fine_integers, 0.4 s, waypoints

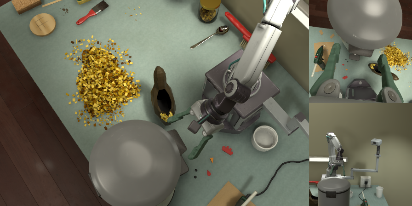R 306 64 377, 61 -9 -79, -15 -99 0, 100. Camera 526 246 1350, -21 -30 -93, -81 59 -1
30611,6375,37730,29170,-2151,9990,10000

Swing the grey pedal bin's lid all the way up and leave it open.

31704,6207,36236,29191,-2265,10058,6600
